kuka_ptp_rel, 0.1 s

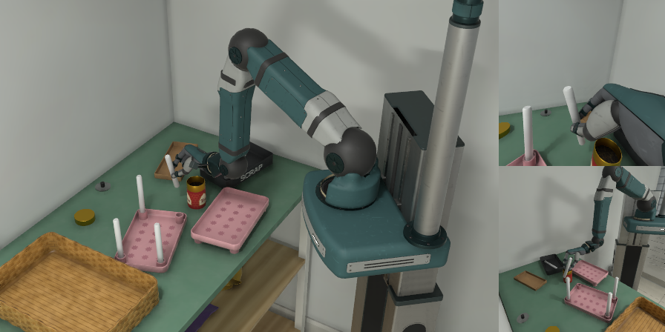R joints 54 58 119 -64 42, 425 -445 142, 65 -22 -72, 3 -95 31, 2, tips 15 35 124, 16 59 126, 7 45 63. Torso joints 769. Base. Camera 495 1220 1289, -14 -81 -56, -99 17 0

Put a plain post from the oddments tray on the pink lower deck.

PTP_REL {A1 -0.78, A2 -0.44, A3 2.23, A4 0.35, A5 5.86}
GRIP(0.0)
